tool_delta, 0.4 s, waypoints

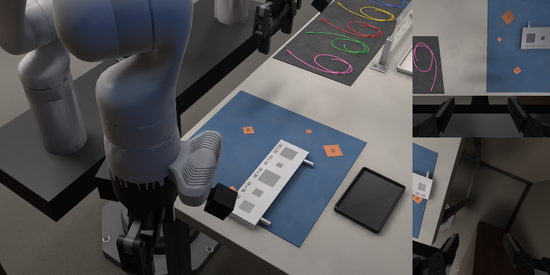R -63 473 319, 0 100 0, -25 0 -97, 74. L 136 459 776, 0 100 0, -58 0 -82, 85. Camera 604, 0 69 73, 100 0 0

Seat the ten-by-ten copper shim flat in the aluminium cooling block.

R542413532500500450500 L500448500
